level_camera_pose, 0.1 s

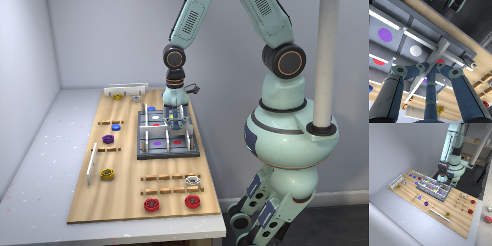R -29 606 1177, 2 100 -3, 11 -3 -99, 0, tips 0 -11 145, 4 4 145, -5 4 144. Base. Camera 685, 0 45 89, 100 0 0
R493651544502600497511497401000t500500500i500500500m500500500 B500500500

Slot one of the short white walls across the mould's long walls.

R493654544502600497511497401056t500537468i460475445m540475447
